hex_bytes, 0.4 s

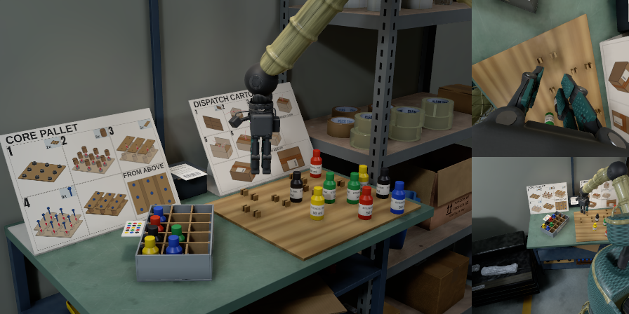R 64 526 1443, 0 100 -1, -2 1 100, 36. Base. Camera 670, 0 33 94, 100 0 0

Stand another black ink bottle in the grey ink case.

409A6E84A800800800AE9800800800
